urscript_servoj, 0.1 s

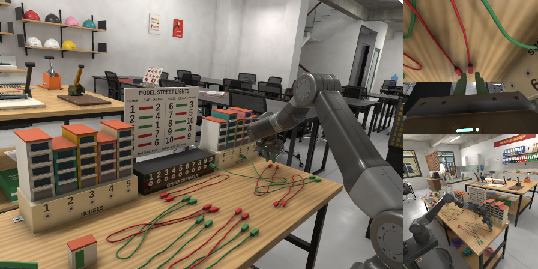R joints 27 61 55 -32 50 72, 649 -466 38, 7 -49 -87, 99 15 -1, 20. Torso joints 323. Base. Camera 49 663 466, 66 -71 -26, -71 -70 8
servoj([0.4733, 1.0690, 0.9521, -0.5561, 0.8785, 1.2496])
rq_move(209)
set_torso([0.323])
set_base([0.000, 0.000, 0.0000])

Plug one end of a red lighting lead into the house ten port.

servoj([0.4757, 1.0901, 0.9667, -0.5705, 0.8419, 1.2792])
set_base([0.000, 0.000, -0.0001])
